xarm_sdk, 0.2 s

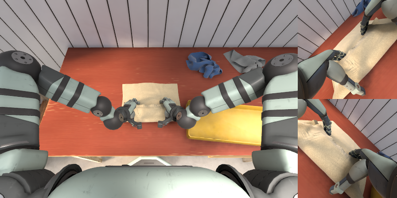R 389 -71 861, 0 22 -98, 99 13 3, 81, tips 13 -19 99, 18 97 100, 3 97 101, -10 98 97. L 383 64 860, -1 -21 -98, -99 14 -2, 81, tips 13 19 99, 18 -97 100, 3 -98 101, -11 -98 98. Base. Head 0 62. Camera 119 0 1514, 47 0 -88, 0 -100 0
right.set_servo_cartesian([388.7, -71.0, 861.3, 178.3, -12.3, 98.0])
right.set_gripper_position(850)
right.move_thumb(12.7, -18.7, 99.1)
right.move_index(17.9, 97.2, 99.7)
right.move_middle(3.1, 97.2, 100.7)
right.move_ring(-10.4, 97.6, 97.5)
left.set_servo_cartesian([383.3, 63.6, 860.3, -178.7, -11.9, -98.6])
left.set_gripper_position(850)
left.move_thumb(12.7, 19.1, 99.2)
left.move_index(17.6, -97.4, 100.0)
left.move_middle(3.3, -97.7, 100.6)
left.move_ring(-10.5, -98.3, 97.9)
base.move(0.0, 0.0, 0.0)
head.move(0.1, 62.0)

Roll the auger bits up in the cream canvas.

right.set_servo_cartesian([388.6, -71.0, 861.3, 178.3, -12.3, 98.0])
right.move_thumb(12.7, -13.7, 102.1)
right.move_index(17.9, 92.2, 102.7)
right.move_middle(3.2, 93.2, 103.7)
right.move_ring(-10.4, 94.6, 99.5)
left.set_servo_cartesian([383.3, 63.6, 860.7, -178.7, -11.9, -98.6])
left.move_thumb(12.7, 11.1, 103.2)
left.move_index(17.6, -89.4, 104.0)
left.move_middle(3.3, -93.7, 103.6)
left.move_ring(-10.5, -92.3, 100.9)
base.move(0.3, 0.0, 0.0)
head.move(0.2, 61.9)
